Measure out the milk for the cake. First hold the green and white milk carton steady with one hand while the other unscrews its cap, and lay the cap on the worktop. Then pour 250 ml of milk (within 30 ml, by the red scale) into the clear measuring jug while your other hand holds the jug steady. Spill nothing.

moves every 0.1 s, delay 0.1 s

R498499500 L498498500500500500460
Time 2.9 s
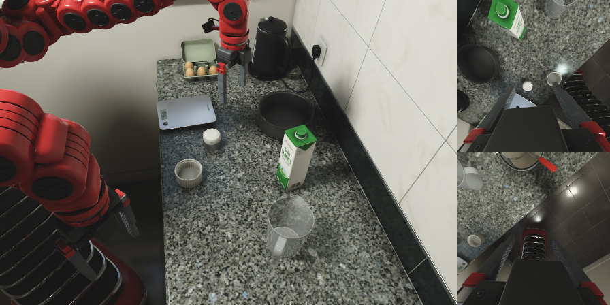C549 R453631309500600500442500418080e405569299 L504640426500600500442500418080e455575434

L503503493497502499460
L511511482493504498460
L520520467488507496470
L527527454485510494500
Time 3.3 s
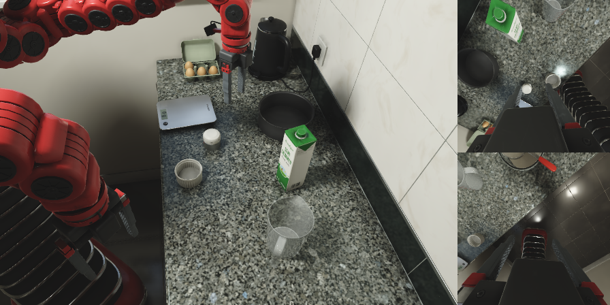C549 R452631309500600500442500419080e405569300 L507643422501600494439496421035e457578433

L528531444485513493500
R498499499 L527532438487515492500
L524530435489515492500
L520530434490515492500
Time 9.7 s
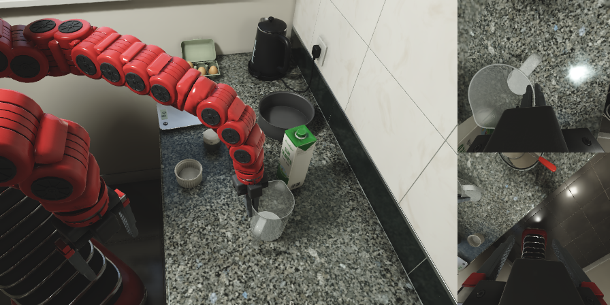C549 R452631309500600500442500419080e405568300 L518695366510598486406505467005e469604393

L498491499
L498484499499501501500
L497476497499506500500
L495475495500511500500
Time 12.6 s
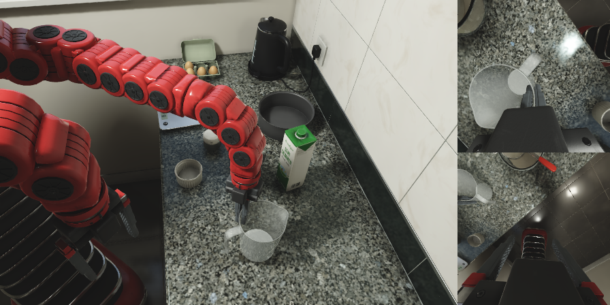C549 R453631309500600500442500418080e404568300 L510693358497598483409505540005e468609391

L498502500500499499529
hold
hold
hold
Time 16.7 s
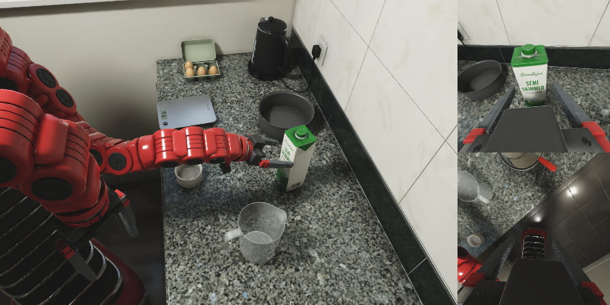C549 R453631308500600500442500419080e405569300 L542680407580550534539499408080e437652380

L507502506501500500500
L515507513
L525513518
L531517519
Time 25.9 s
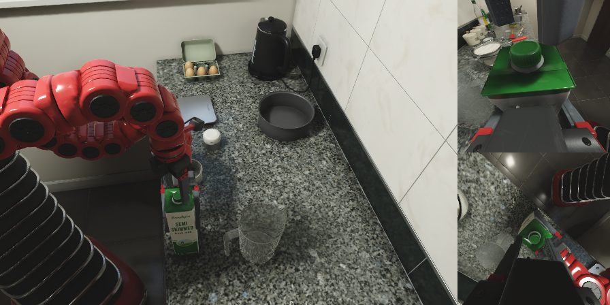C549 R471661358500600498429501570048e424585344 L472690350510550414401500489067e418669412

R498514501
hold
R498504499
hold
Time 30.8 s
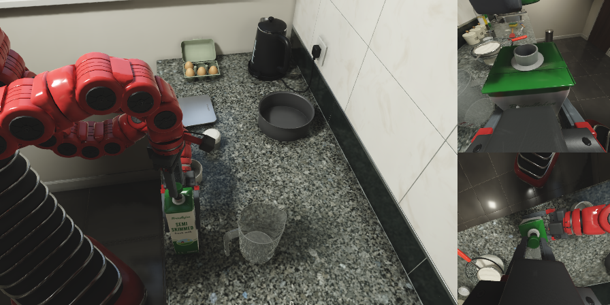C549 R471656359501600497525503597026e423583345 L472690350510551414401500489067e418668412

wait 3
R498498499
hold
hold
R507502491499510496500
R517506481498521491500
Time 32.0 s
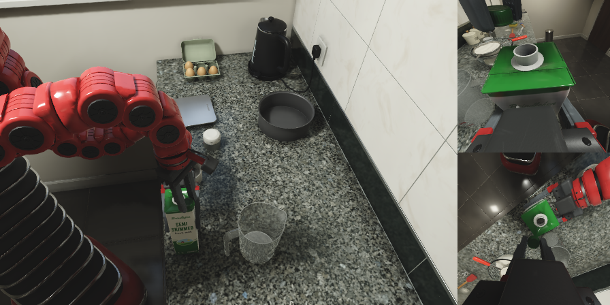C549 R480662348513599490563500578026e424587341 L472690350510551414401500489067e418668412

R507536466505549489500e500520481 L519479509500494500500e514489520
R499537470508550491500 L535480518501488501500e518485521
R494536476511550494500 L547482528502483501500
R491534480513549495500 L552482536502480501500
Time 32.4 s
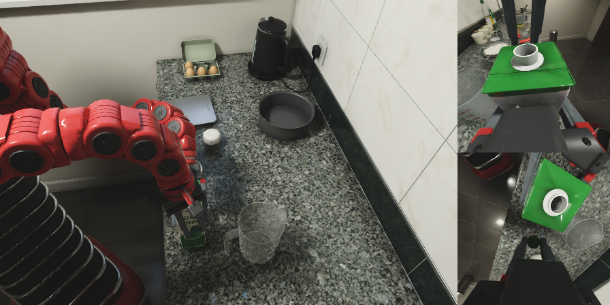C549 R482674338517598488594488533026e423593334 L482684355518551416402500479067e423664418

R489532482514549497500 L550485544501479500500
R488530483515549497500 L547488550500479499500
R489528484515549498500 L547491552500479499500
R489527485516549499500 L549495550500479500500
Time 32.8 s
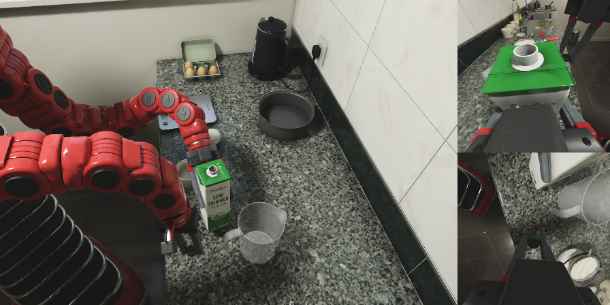C549 R479684332516599495596484477026e423597327 L498680369536551422409500458067e426661424

R490527485516549499500 L554497544500479500500
R491528485515549499500e502508482 L560498537500478500500
R494528485514549498500 L563498528501478500500
R494531486513549498500 L566498521501477500500
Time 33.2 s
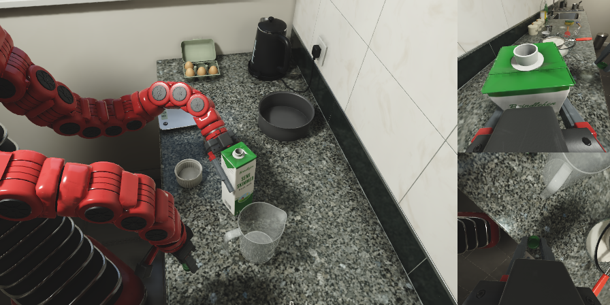C549 R477694327516599504569492428026e423600320 L517680382553550432421500439067e432658427

R496533487510549497500 L566499511501477501500
R497537488508549495500 L566499503501477501500
R498540491505548494500 L559499497501479501500
R497542492503543493500 L550498495501481501500
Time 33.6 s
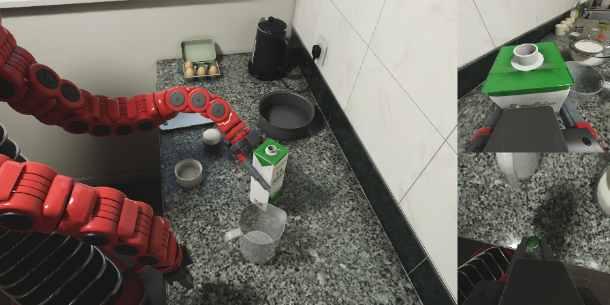C549 R477706323522597504520499402026e424605320 L539681384567551446438499422067e443653419

R497537495501530494500 L532498496501487501500
R497531497500516496500
R498522498
R497516499
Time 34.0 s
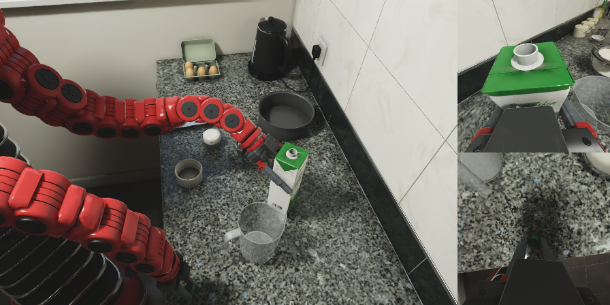C549 R476718322527596499494501400026e423615323 L548681383572552454447499415067e448651414

hold
R500502500500500499516
hold
hold
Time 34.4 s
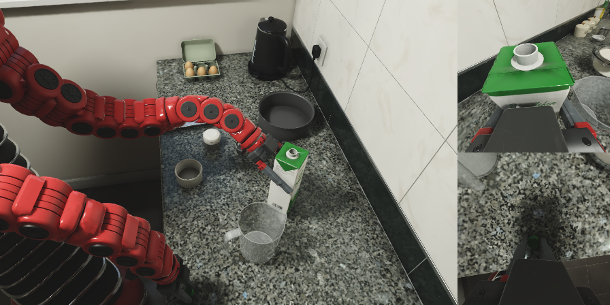C549 R477720322527596499493500400036e423618323 L548681383572552454447499415067e448651414

hold
hold
hold
R498497500
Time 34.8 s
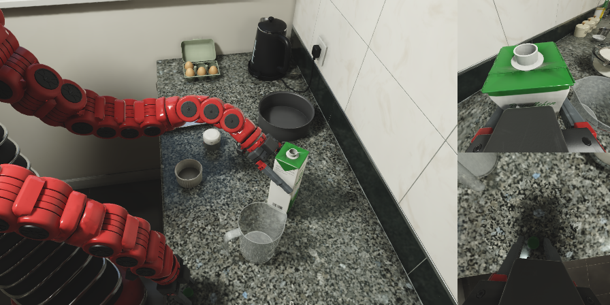C549 R477720322527596499493500400042e423618323 L548681383572552454447500415067e448651414

R498491500
R499483501500499499500
R505472506502496496500
R512465511504492491500
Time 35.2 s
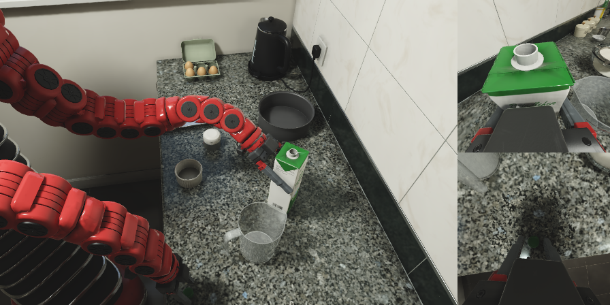C549 R477716322529596499495501400042e423612323 L548681382572552454447500415067e448651414

R515469515505488487500e491483485
R518473518506486483500
R516481520506485481500
R513484520506486483500
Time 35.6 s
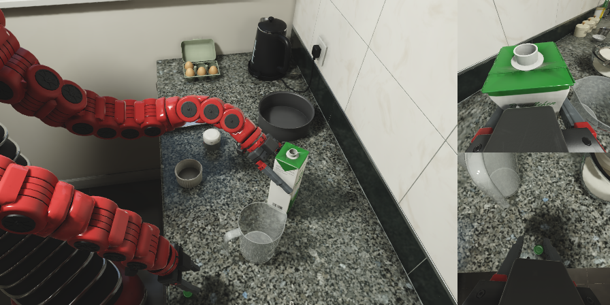C549 R483707327543590508509505401042e419608319 L548681383572552454447500415067e448651414

R508489515505490488500
Re486517483
hold
R499497501e490514488 L498497500
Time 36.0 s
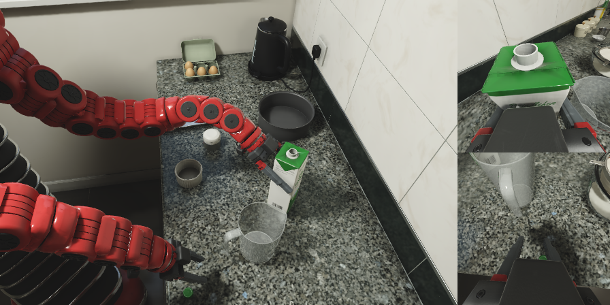C549 R485705331551585515518507402042e414612315 L548681383572552454447499415067e448651414

Re492515491
hold
Re493514493
Re492516493 L498497500
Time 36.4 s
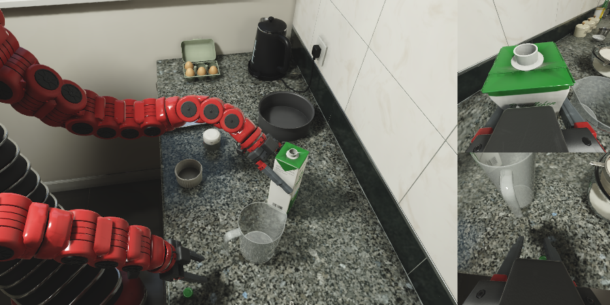C549 R485705331551585516518508402042e412615312 L548681382572552454447500415067e448651414

Re491518492
Re491519494
Re490520496
Re491521497
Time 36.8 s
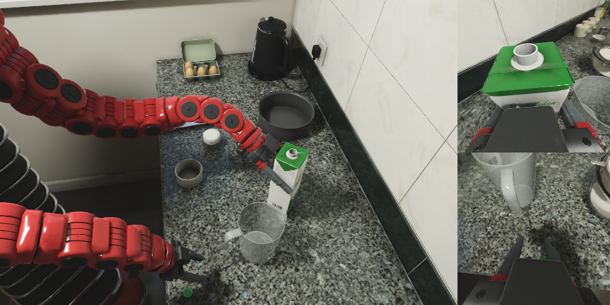C549 R485705331551584516518508402042e409620311 L548681383572552454447499415067e448651414

Re489524500
Re488526503
Re489527506
R499498499e490525509
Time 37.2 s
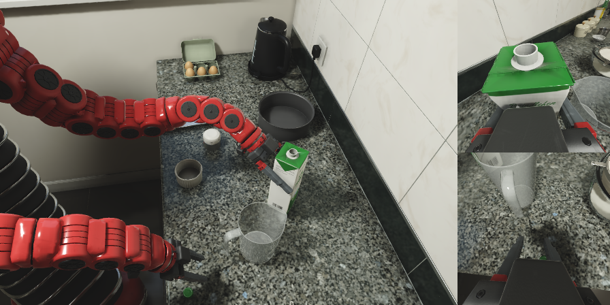C549 R485705331551584516518508402042e405627311 L548681383572552454447500415067e448651414

Re490523512
Re492523515
Re493522517
Re495521519
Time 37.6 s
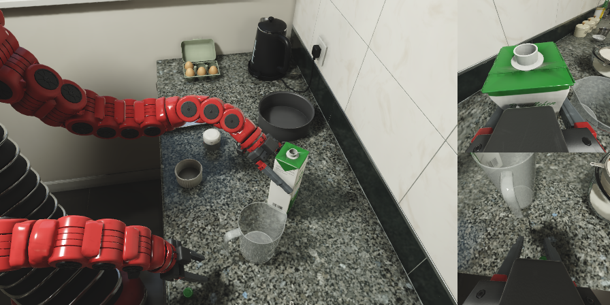C549 R486704331551584516518508402042e402634315 L548681382572552454447499415067e448651414

Re496519519
R498498499e497516517
R497500500e499515515
R498499500500500499508e499513512
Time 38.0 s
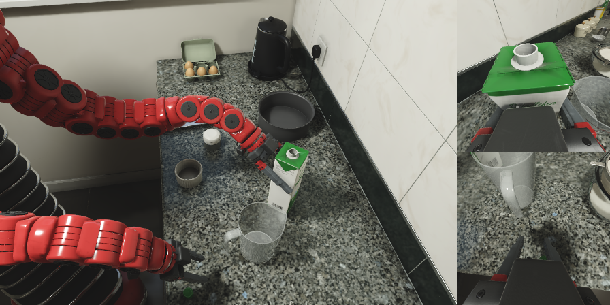C549 R485705331551584517518508402042e400640321 L548681382572552454447499415067e448651414

R503491509501496491500e492517516
R509480522503489480500
R513467530503486470500
R512461530503487466500
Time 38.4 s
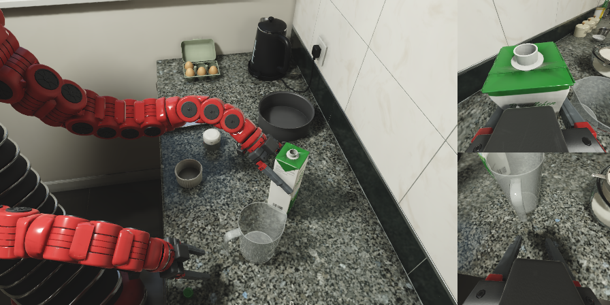C549 R488701336562575524528507404050e395646327 L548681382572552454447499415067e448651414

R508465523501491472500
R504476512500495482500
hold
hold
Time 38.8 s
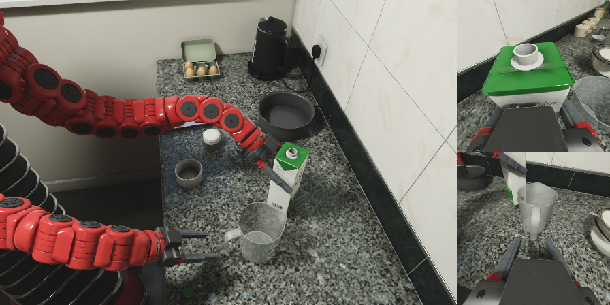C549 R490692342575558530537500407050e389649333 L548681383572552454447499415067e448651414

hold
hold
R498498501
hold
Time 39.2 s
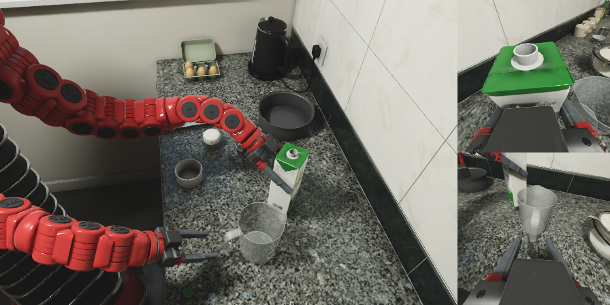C549 R490692342576558530537500407050e389649334 L548681382572552454447500415067e448651414

R498498501
R498498501
hold
R498498501
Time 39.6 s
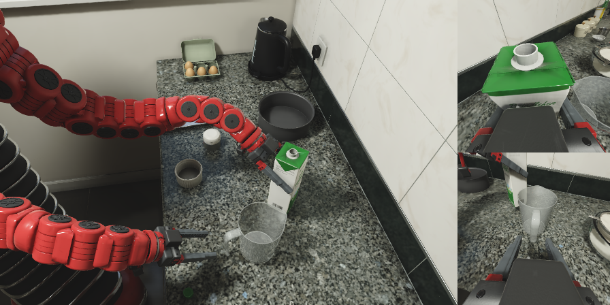C549 R490692342576558530537500407050e389649334 L548681382572552454447500415067e448651414

hold
hold
hold
R506504503
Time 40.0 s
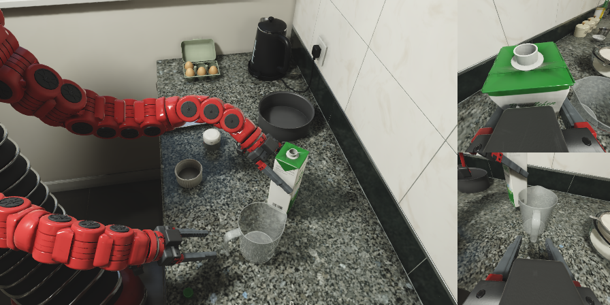C549 R490692342576558530537500407050e389649334 L548681382572552454447499415067e448651414

R514509507
R522515510501501500500e522499472
R525518509e527494468
R523518509e532488469
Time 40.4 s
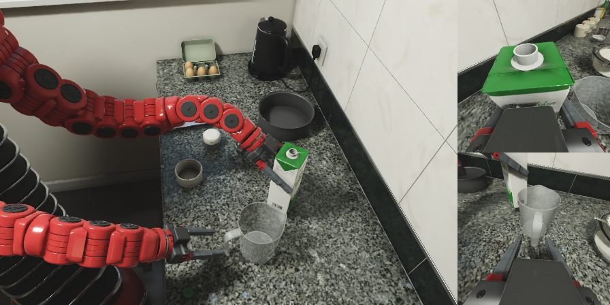C549 R497696346576557530537500407050e395649327 L548681383572552454447500415067e448651414

R519516505e532483474
R514512502500501500500 L498497500
R510507500
R506502500
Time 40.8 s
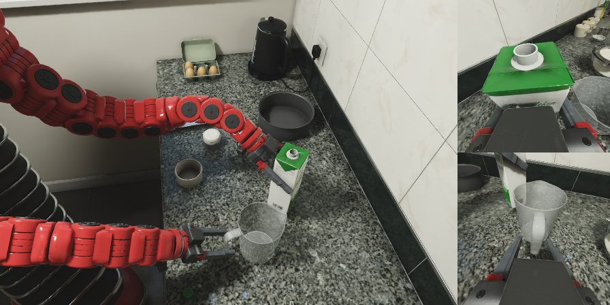C549 R503702348576557530537501407050e403645321 L548681382572552454447500415067e448651414

hold
hold
R498498500500501500497
R497498500
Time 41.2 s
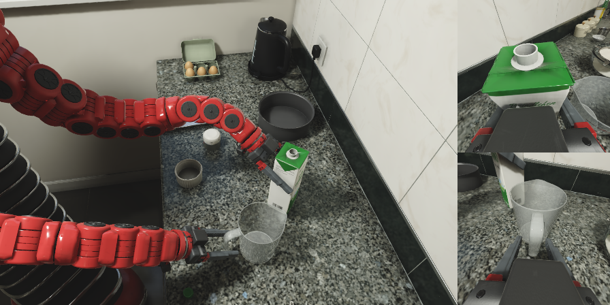C549 R504702348576557530536500407047e405644321 L548681382572552454447500415067e448651414

R497498500500500500497
hold
R497498500500500500497
hold
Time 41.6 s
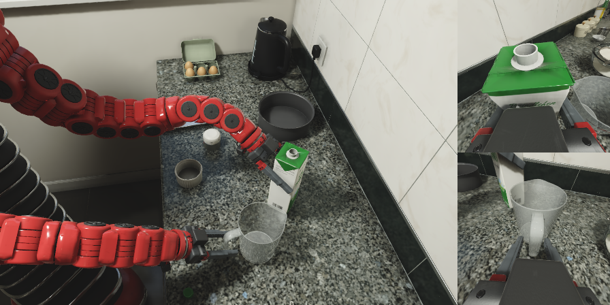C549 R504702348576557530536501407041e405644321 L548681383572552454447499415067e448651414

R497497500500500499497
hold
R497498499500500500497
hold
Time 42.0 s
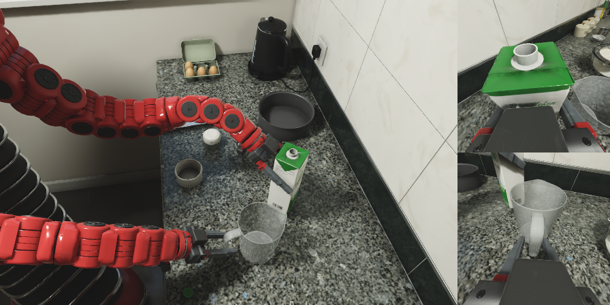C549 R504702348577557530536500407035e404645322 L548681382572552454447500415067e448651414

R498497500500500500497
hold
R497497500500500500497
hold
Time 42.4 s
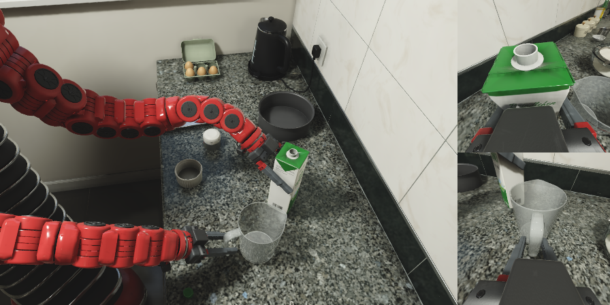C549 R504702348576557530536500407029e405644322 L548681382572552454447500415067e448651414

R497498500500500500497
hold
R497498500500500499497
hold
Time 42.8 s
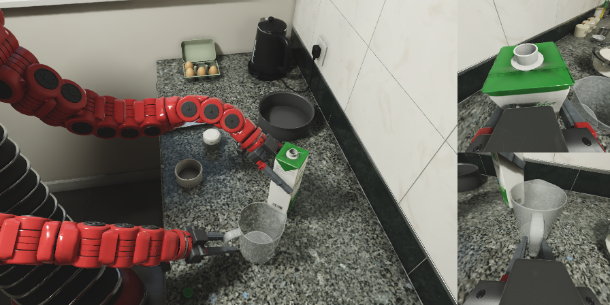C549 R504702348576557530536500407024e405645322 L548681383572552454447500415067e448651414

R497498500500500500497
hold
R497498500500500500497
hold
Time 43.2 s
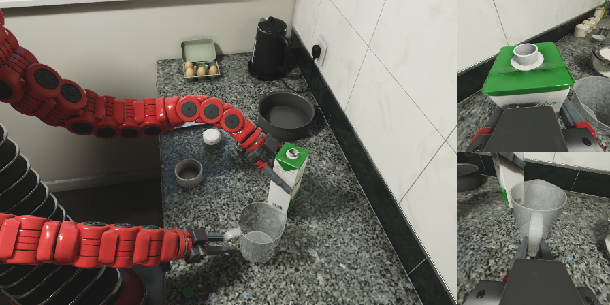C549 R504702348576557530536500407022e405645322 L548681383572552454447500415067e448651414

hold
R498497500500500500497
hold
hold
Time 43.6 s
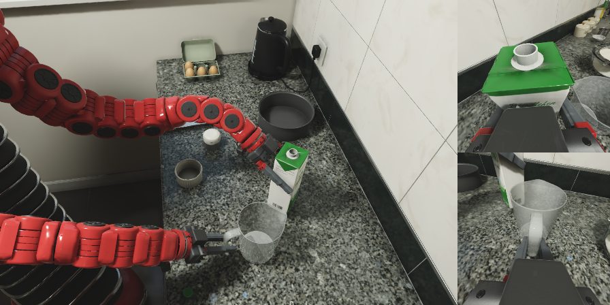C549 R504702348576557530536500407022e405644322 L548681383572552454447500415067e448651414

hold
hold
hold
R497497499
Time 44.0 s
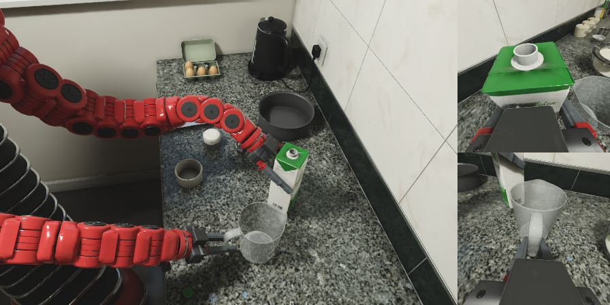C549 R504702348576557530536500407022e405644322 L548681383572552454447500415067e448651414

R496497499
hold
hold
R497497499
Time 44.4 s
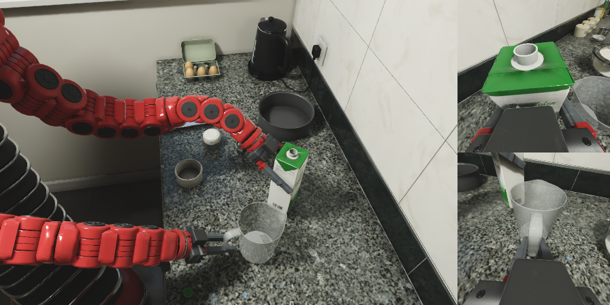C549 R504702348576557530536500407022e404644321 L548681383572552454447500415067e448651414

hold
hold
L495493495507500496500
L491489490514499491500
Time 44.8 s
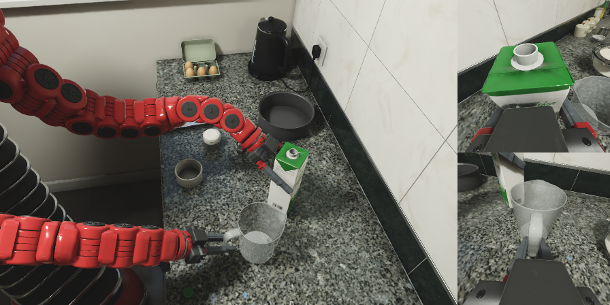C549 R504702348576557530536500407022e404644321 L548681383573552455447501415067e448651414

L488483485519500488500
L488481483520500486500
L489479486520501486500
L491479487521501486500
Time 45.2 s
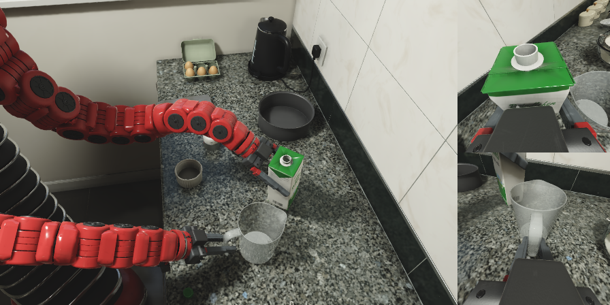C549 R504702347576557530536500407022e405644321 L545676378580550467449527418067e441653409

L492482490521500486500
L493482490521500486500
L494486492521500486500
L494490493521501487500
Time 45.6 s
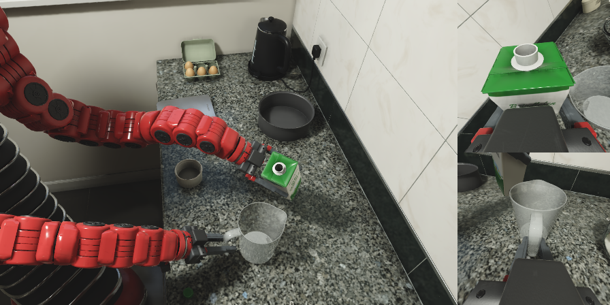C549 R504702347576557530536500407022e405644321 L543672375587544479455553428067e437655405

L496490495522501486500
L497491497522500486500
L498492500522500486500
L499493504522500487500
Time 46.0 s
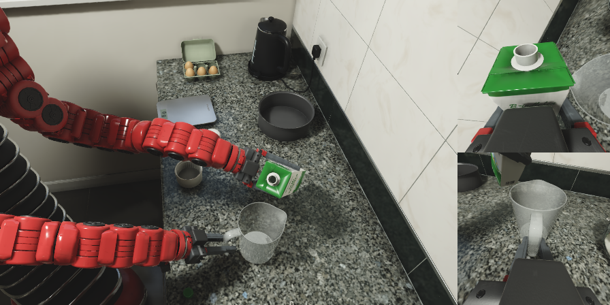C549 R504702347576557530536500407022e405644321 L542670374593535488465575443067e433657401

L501492506521500487500
L502492507521500487500
L502491507521500487500
L502490506522500486500
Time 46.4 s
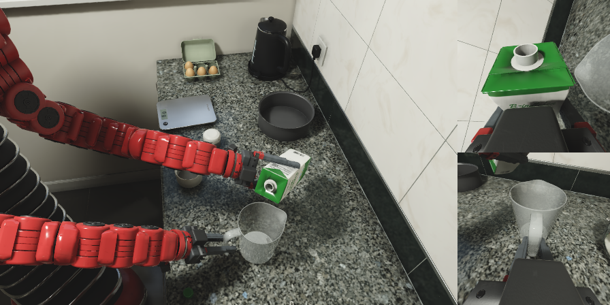C549 R504702347576557530536500407022e405644321 L544668376597522494477590463067e431660400

L501489505522499487500
L500488503522500486500
L499489502522499487500
L498490501522500487500
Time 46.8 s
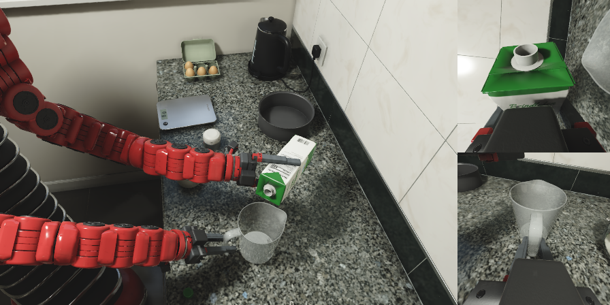C549 R504702347576557530536500407022e404644321 L545665378600508498492599486067e429664397

L497490499519500489500
L497491498516500491500
L497493498510500494500
L497495498
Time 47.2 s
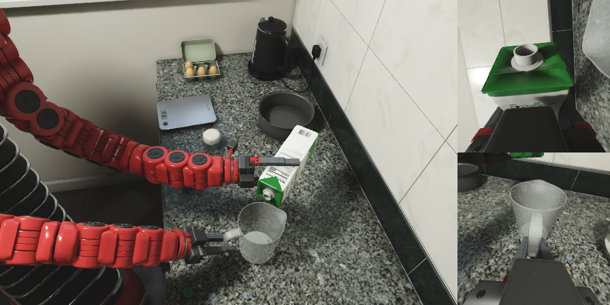C549 R504702347576557530536500407022e404644321 L544664378600497499503600504067e428667395

hold
hold
hold
hold
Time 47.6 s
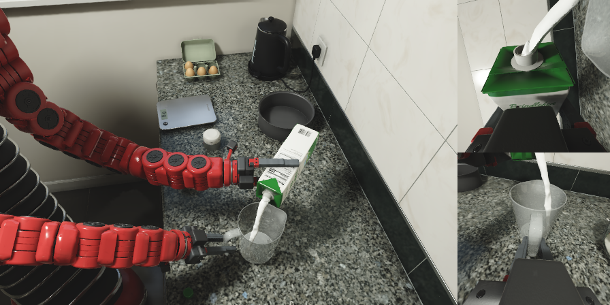C549 R504702347576557530536500407022e404644321 L544663378600496499504600506067e428668394

hold
hold
hold
L498497500501500499500
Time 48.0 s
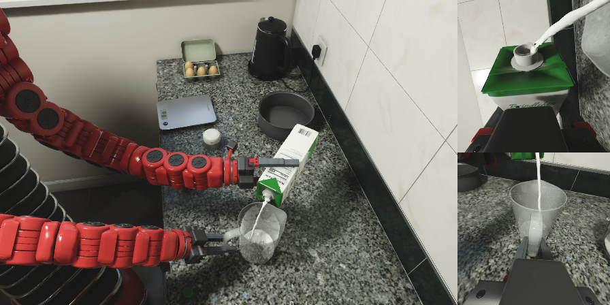C549 R504702347576557530536500407022e405644321 L544664378600497499503600505067e428668394

hold
hold
hold
hold
